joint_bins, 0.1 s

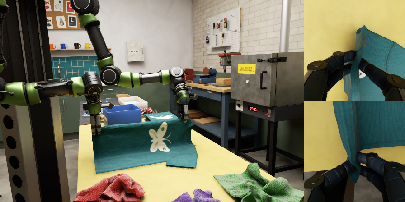R joints -46 -17 112 42 -87 100, 219 38 930, -3 4 -100, 60 -80 -5, 0, tips 0 -6 144, 12 7 145, -12 7 146. L joints 20 10 84 41 -82 105, 550 310 930, 3 -4 -100, 59 -80 5, 0, tips 0 10 145, 12 -6 147, -12 -7 146. Torso joints 785. Base. Camera 829 -771 1227, -38 91 -17, 93 38 -4

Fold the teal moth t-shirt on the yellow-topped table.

133 128 132 129 121 127 0 128 128 128 128 128 128 128 128 128 125 129 131 127 127 133 0 128 128 128 128 128 128 128 128 128 128 128 128 128
